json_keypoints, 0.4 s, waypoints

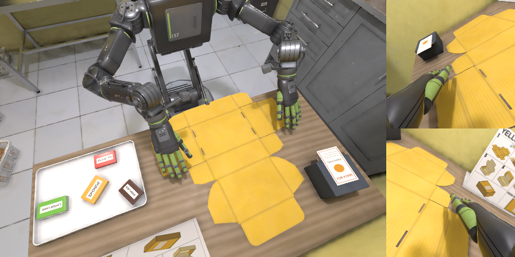R 606 -212 859, -7 15 -99, 100 -6 -8, 28, tips 56 104 75, 26 141 101, 4 153 102, -17 145 98, -39 121 87. L 582 206 852, -7 -14 -99, -99 -12 9, 28, tips 56 -104 75, 26 -141 101, 4 -153 102, -17 -145 97, -40 -124 83. Base. Camera 840 -239 1447, -43 17 -89, 35 94 1
{"right": {"points": [614.4, -230.3, 977.9, 582.5, -211.0, 861.3, 630.3, -213.7, 857.7], "thumb": [55.6, 103.7, 74.6], "index": [26.2, 140.5, 100.7], "middle": [4.1, 153.0, 102.1], "ring": [-17.3, 144.7, 97.8], "little": [-39.2, 121.3, 87.5]}, "left": {"points": [590.1, 223.0, 970.8, 558.0, 203.0, 854.4, 605.6, 208.6, 850.3], "thumb": [55.8, -103.7, 74.7], "index": [26.2, -140.6, 100.6], "middle": [4.0, -153.1, 102.1], "ring": [-17.4, -144.9, 97.4], "little": [-40.3, -124.5, 83.5]}, "base": [0.0, 0.0, 0.000]}

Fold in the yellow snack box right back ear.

{"right": {"points": [615.6, -234.9, 948.4, 583.6, -215.3, 831.9, 631.9, -218.4, 828.2], "thumb": [55.6, 103.2, 75.4], "index": [27.2, 143.4, 96.8], "middle": [4.0, 153.0, 102.1], "ring": [-17.2, 144.8, 97.6], "little": [-39.9, 123.3, 84.5]}, "left": {"points": [594.9, 219.8, 941.9, 561.4, 200.0, 825.8, 609.3, 205.5, 821.1], "thumb": [55.3, -103.2, 74.8], "index": [27.2, -143.4, 96.8], "middle": [4.0, -153.1, 102.0], "ring": [-17.2, -145.1, 97.6], "little": [-40.2, -124.7, 83.8]}, "base": [0.0, 0.2, 0.000]}
